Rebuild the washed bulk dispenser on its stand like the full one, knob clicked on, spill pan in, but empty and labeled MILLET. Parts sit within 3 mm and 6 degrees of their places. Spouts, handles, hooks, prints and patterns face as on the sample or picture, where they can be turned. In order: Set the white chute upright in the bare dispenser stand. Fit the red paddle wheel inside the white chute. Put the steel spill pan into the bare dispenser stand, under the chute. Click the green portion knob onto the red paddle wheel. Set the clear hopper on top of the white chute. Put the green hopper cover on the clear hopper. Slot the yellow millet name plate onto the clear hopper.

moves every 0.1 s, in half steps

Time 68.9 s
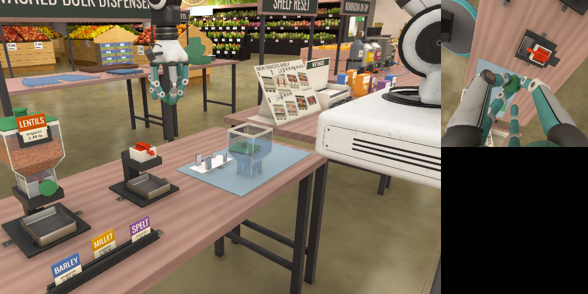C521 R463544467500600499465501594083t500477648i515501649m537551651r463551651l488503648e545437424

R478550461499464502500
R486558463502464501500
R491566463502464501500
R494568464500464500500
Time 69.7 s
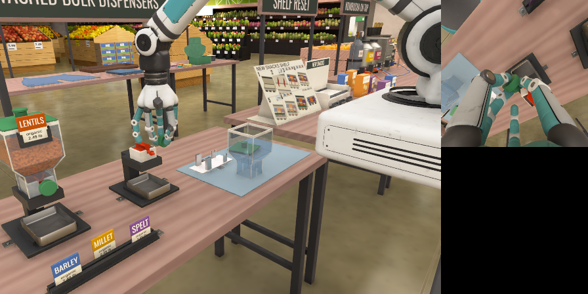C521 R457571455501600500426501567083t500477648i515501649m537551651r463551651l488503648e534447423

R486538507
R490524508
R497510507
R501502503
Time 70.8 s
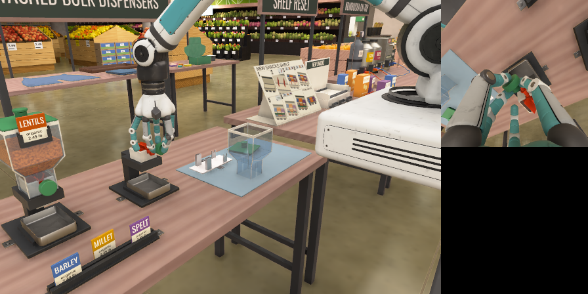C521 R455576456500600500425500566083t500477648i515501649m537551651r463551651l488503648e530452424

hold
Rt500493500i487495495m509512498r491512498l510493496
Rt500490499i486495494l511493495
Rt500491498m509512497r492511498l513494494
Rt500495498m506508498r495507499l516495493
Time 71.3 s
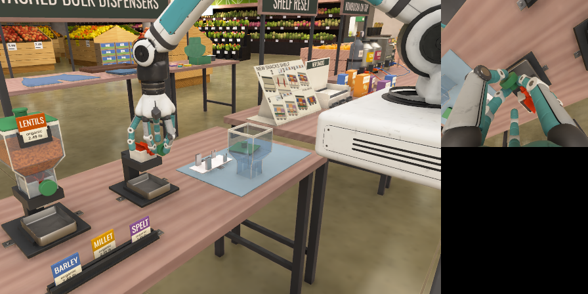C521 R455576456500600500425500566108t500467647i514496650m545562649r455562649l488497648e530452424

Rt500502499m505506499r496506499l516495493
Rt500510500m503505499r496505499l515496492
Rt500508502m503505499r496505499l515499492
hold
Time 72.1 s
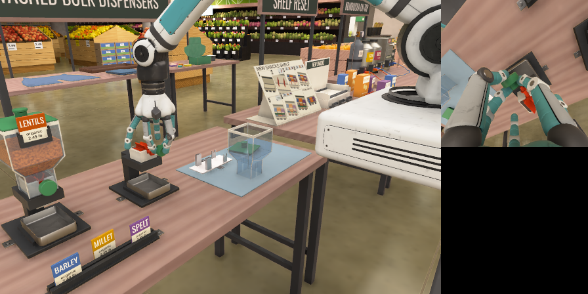C521 R455576456500600500425500566122t500472648i515498650m552572647r447572647l489498648e530452424

Rt500517491i486497494
R506498496i487495495l513493494 B502500500
R510498493 B504500500
R513498491 B507500500
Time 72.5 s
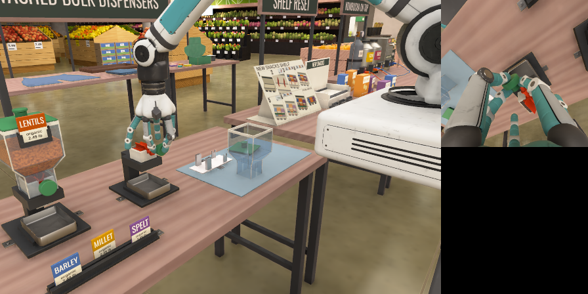C521 R455575456500600500425500566120t500475646i515500649m552572647r447573647l488500648e530451425

R517498488 B510500500
R519498482 B512500500
R522498481 B513500500
R523496479 B514500500
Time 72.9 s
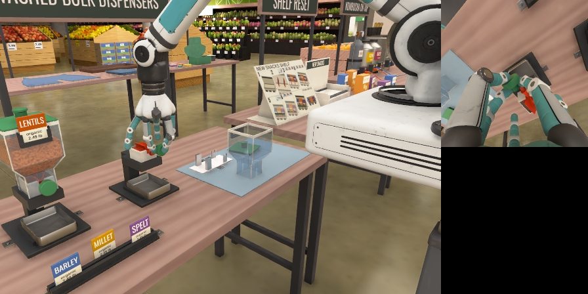C521 R455576456500600500425500566120t500475646i515500649m552572647r447573647l488500648e529448426

R524498480498500499500 B515500500
R523498479 B515500500
R522498481 B513500500
R519498482 B511500500
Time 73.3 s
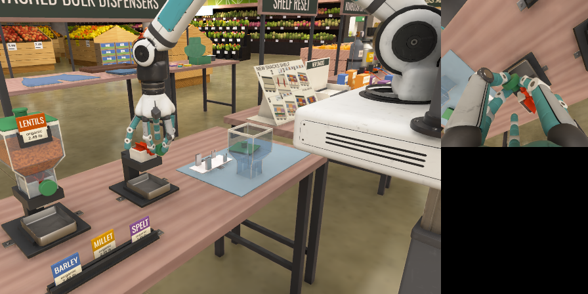C521 R455576456500600499425500566120t500475646i515500649m552572647r447573647l488500648e526445429

R517496486 B509500500
R513496491 B507500500
R509498495 B505500500
hold
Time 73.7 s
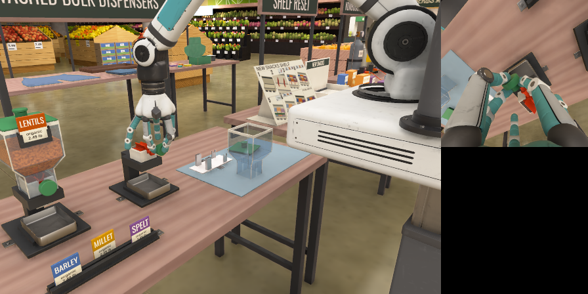C521 R455575456500600499425501566120t500475646i515500649m552572647r447573647l488500648e525443430

hold
hold
R501510503494500495500
R497522507490502489500
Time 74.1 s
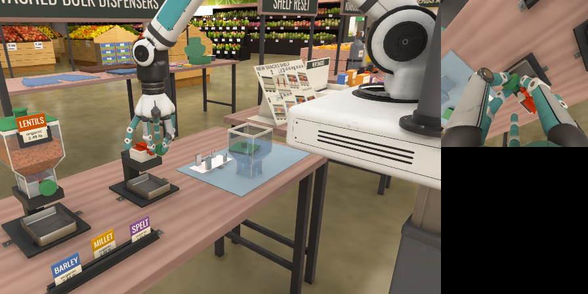C521 R455576456502600498425503566120t500475646i515500649m552572647r447573647l488500648e524445431

R494526508489504486500
R494520508490502489500
R494514508493500492500
R493506510495500496500
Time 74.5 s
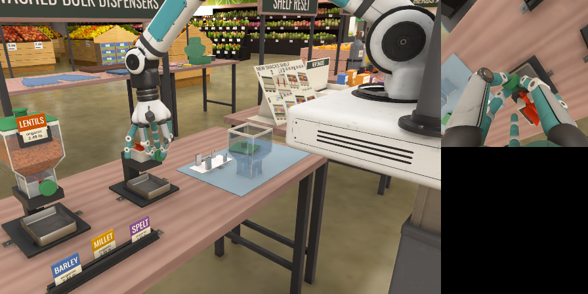C521 R453581458510599490427514567120t500475646i515500649m552572647r447573647l488500648e519453435

R495502506
hold
hold
hold
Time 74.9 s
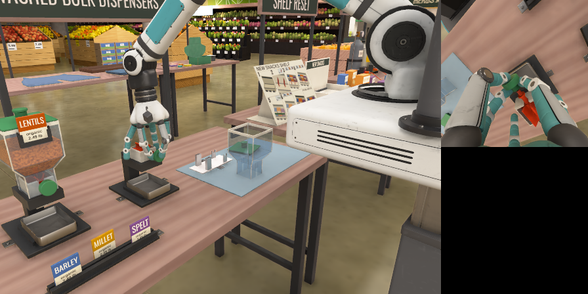C521 R452582459511599490427515567120t500475646i515500649m552572647r447573647l488500648e518454435

R498496504
R492496507
R491498509
R494498508
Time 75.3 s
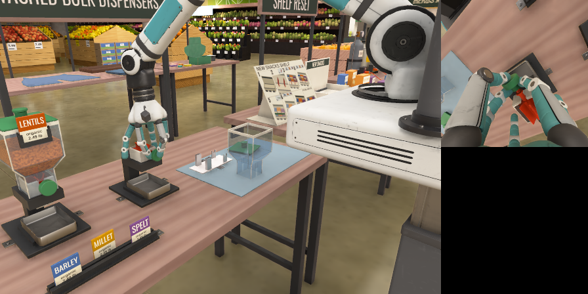C521 R450582461511599490427515567120t500475646i515500649m552572647r447573647l488500648e517455436

hold
hold
hold
R496498505t500496502
R491498511t500494504
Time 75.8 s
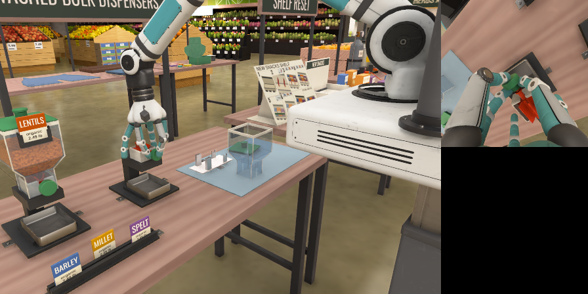C521 R449582461511599490427515567121t500473647i515499649m552572647r447573647l488499648e517456436

R488498512t500494504
R488498512t500501501i486499494l514499493
R488498512t500508497i487503493l514503492
R487496514t500515493l514505492
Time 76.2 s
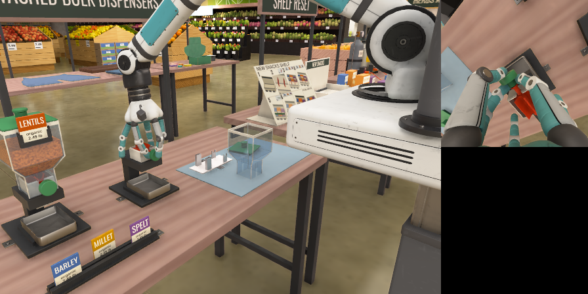C521 R447582463512599489427516567127t500465651i515493650m552572647r447573647l488491649e515459437

R484496517
R481498518
R482500516t500522491
Rt500526489
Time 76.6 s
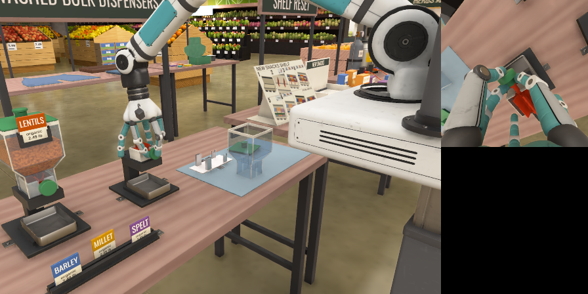C521 R446581464513598488427517566128t500463650i515491650m552572647r447573647l488489649e514461438

Rt500527488
hold
Rt500526488
R492500507
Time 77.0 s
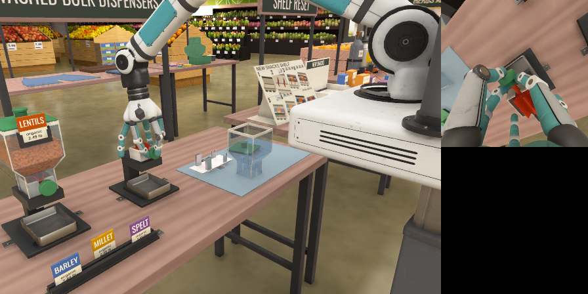C521 R447581464513598488427518566127t500464649i515491650m552572647r447573647l488490649e514461438

R500500500
R507500494
R510500492
R510498492
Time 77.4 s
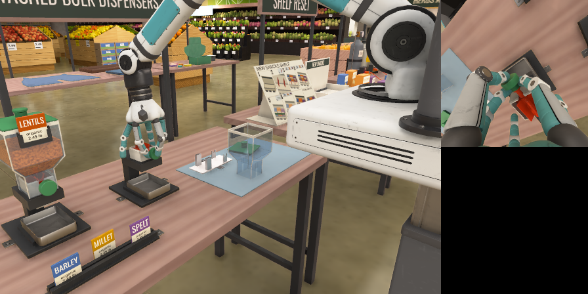C521 R449582462511599489427515567121t500474646i515499649m552572647r447573647l488499647e516458437

R510498492t500501503i487498495l513498494
Rt500502503i488496495l513495494
Ri488495495
R503496499t500502501l513497494
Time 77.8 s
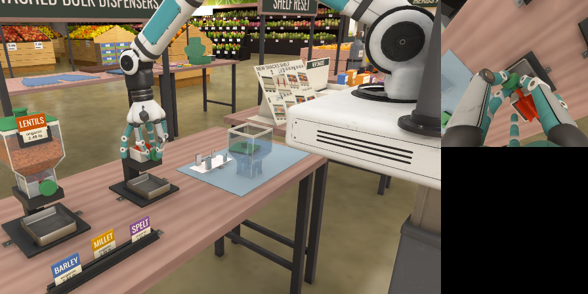C521 R449582461511599490427515567122t500472650i515499649m552572647r447573647l488498648e516456436

R502496501t500502499
R499496502t500503497
R498496504
hold
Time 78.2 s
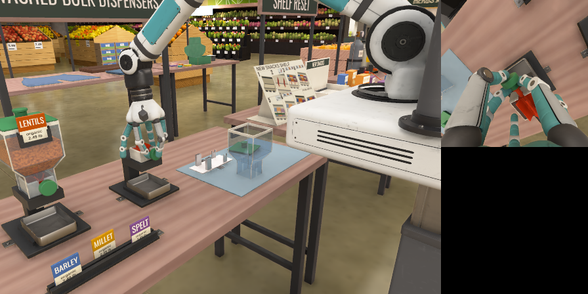C521 R449581462511599490427515567123t500471648i515498649m552572647r447573647l488497648e516457436

hold
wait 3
Rt500489499i506498501l494498501
Rt500492497i506498500
Rt500492497i506498500l494498500
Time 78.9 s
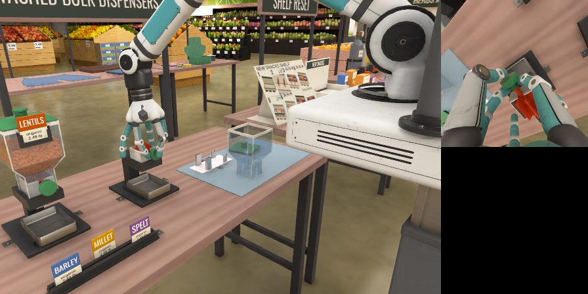C521 R448581462511599490427515567127t500464647i518496649m552572647r447573647l485496648e516457437

Rt500488500i506498500l494498500
Rt500491502i508498501l494498500
Rt500495502i506498501l495497500
Rl495496500
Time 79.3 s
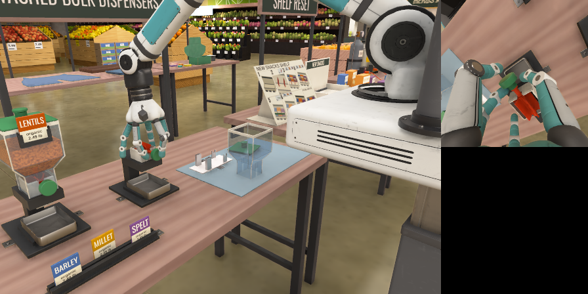C521 R448581462511599490427515567134t500454647i526494650m552572647r447573647l480495647e516457437

Rl495495500
Rl495494500
Rl493493501
Rl490493503
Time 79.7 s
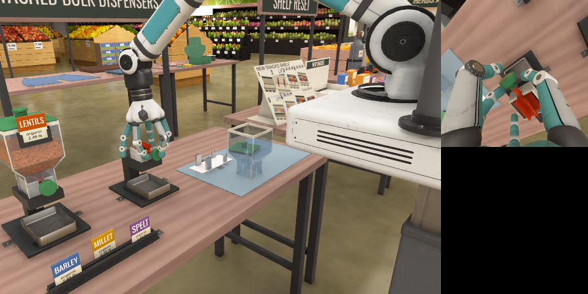C521 R449581462511599490427515567134t500454648i527494650m552572647r447573647l475491647e516457437

Rl489495503
R502494501t500494499i513494499m487482503r514482503l482497499
R502474501t500491499i525490496m480472500r521472500l480497497
R508452501502500501500t500489499i526490496m485479498r516479498l481496497
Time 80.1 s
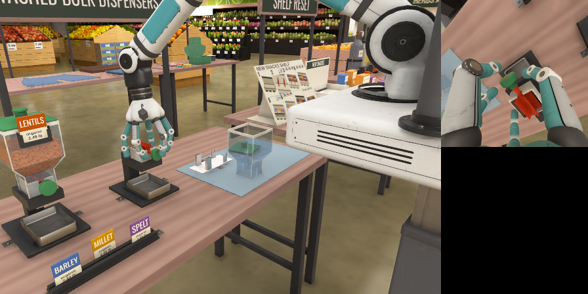C521 R448580462511599490427515567111t500449647i537489649m541557649r459557649l457485648e517456436

R531442503508502506500t500489499i521492497m495493497r505493497l484496498
R558448507517502512500t500489500i516494499m503504499r497504499l487496500
R578462511524500515500t500489500i513495500m506508500r494508500l488496500
R587478516527500517500t500489500i512496500m507509500r493509500l488496500
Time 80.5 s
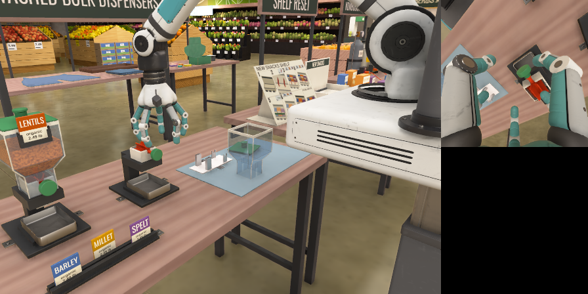C521 R459569464503600501427502568113t500435647i561480647m538552647r462552647l439480647e528441432

R589490521530500516500t500489500i511496500m507509500r493509500l489496500
R586494524533500510500t500488500i511497500m507509500r493509500l489496500
R572500522528502495500t500489500i511497500m507509500r493509500l489497500
R557502519524502482500i511497500m506509500r493509500l489497500
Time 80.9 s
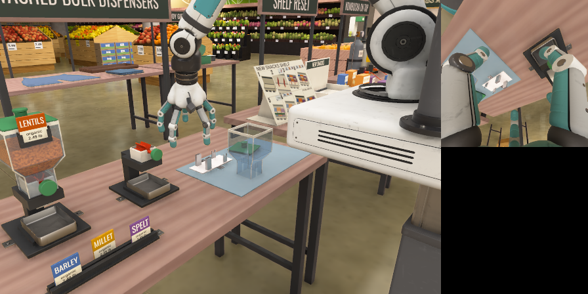C521 R476568469497597523428482567142t500420647i575476647m547564647r454564647l425476647e540431427

R548502520523504473500t500489500i510496500m506509500r494509500l489497500
R547500517522504471500t500493501
R545498516520504470500t500495500i503499500r498503500
R544496515520504472500
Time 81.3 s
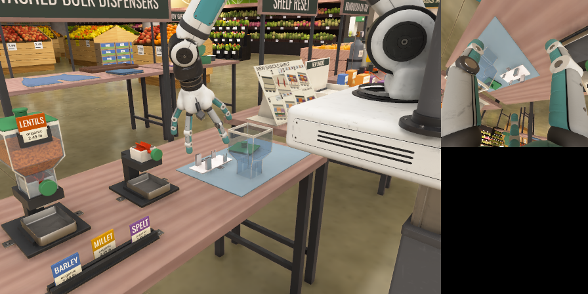C521 R486569473517591537426487566158t500410647i585472647m553573647r447573647l414472647e537433426

R544498514520504472500
R544498514519504469500
R543500513519504469500
R543500513518504471500
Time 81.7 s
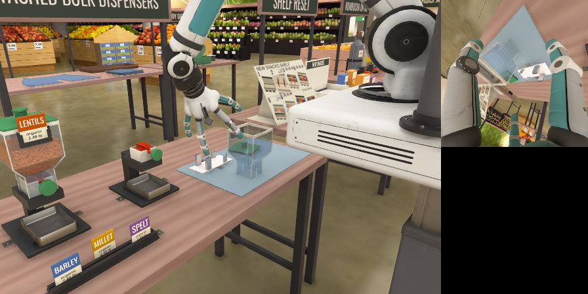C521 R496568476537579548426494567158t500410647i586472647m553573647r447573647l414472647e531437426

R544504515516504474500
R544508520514504478500
R542516523512502483500
R538522524507502490500
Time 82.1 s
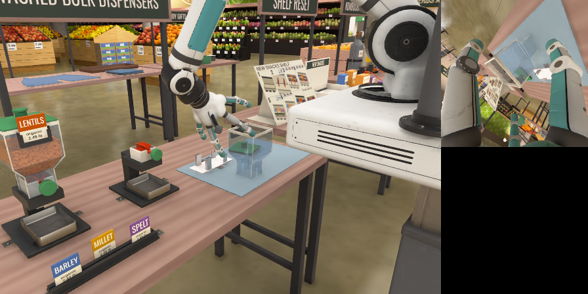C521 R505570481551566555427499568158t500410647i586472647m553573647r447573647l414472647e525442428

R528522520
R519516515501500498500
R512508508
hold
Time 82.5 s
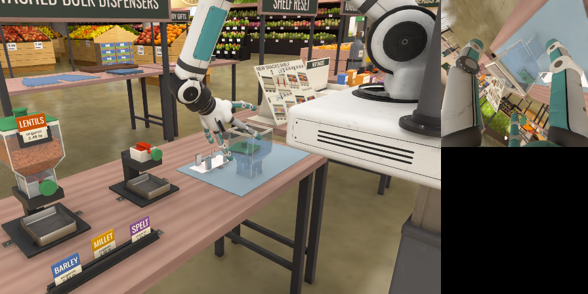C521 R509574484553564555427501569158t500410647i586472647m553573647r447573647l414472647e524445431

hold
hold
R502498501
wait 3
R510512511
R521524523502500501500
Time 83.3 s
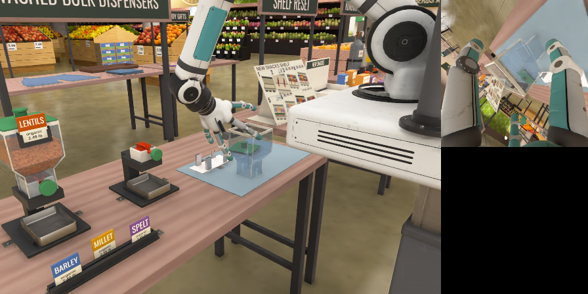C521 R510575485553564556427500568158t500410647i586472647m553573647r447573647l414472647e524446432

R529530528
R529530528
R526528525
R523524522
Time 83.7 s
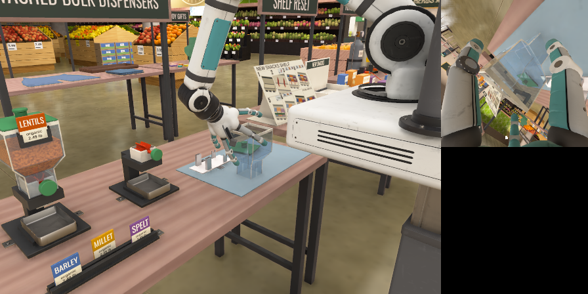C521 R515581491553564556427500569158t500410647i586472647m553573647r447573647l414472647e522449437

R519518517
R515514511
R508506506
hold
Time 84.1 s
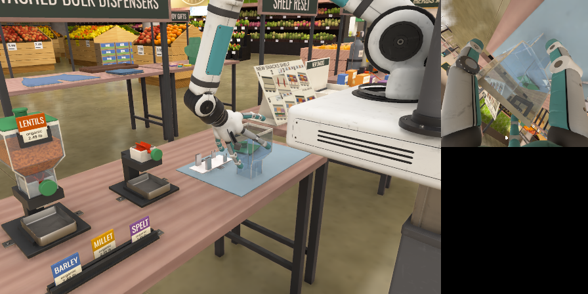C521 R518585494553564556427500569158t500410647i586472647m553573647r447573647l414472647e522452440

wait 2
Rm499498500
Rt500513504m491488505r508488505
hold
Rt500511503m492489504r507490504
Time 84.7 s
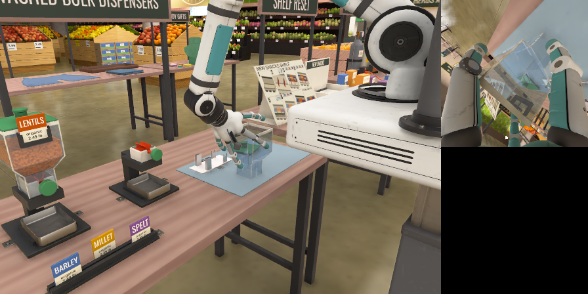C521 R518585494553564556427500569144t500420650i586472647m547564651r452565650l414472647e522451440

Rt500507501r504495501
Rt500506501m497496500r503497500
Rt500506501m498497500r502497500
Rt500506500m498497500r503496500
